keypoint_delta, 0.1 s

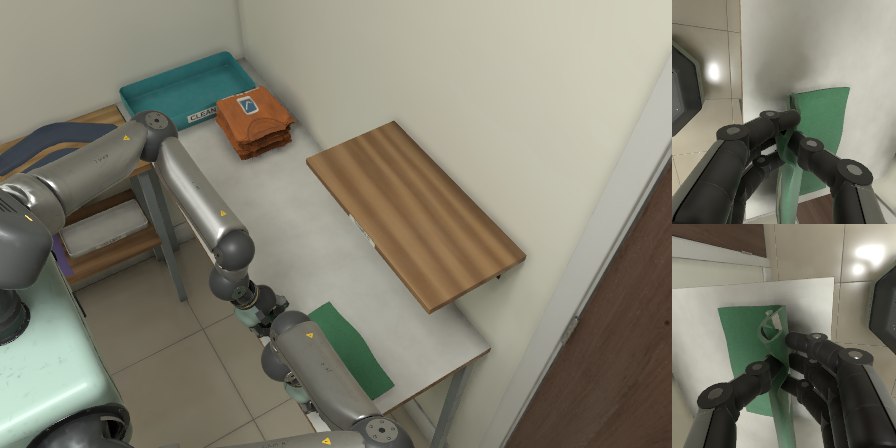R -17 1265 574, 29 94 18, -80 34 -50, 2, tips 0 -10 145, 23 10 145, 0 10 149, -23 1 146. L -130 1266 739, 29 94 18, 79 -34 51, 5, tips 0 11 144, 23 5 143, 0 -12 148, -23 -3 147. Base. Camera 2130, 1 78 62, 100 -1 0

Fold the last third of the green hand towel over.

R500500500497502498504498502t500513494i500505501m500487495r500495498 L500500500495502498504498503t500489495i500501500m500512495r500506497 B500500500
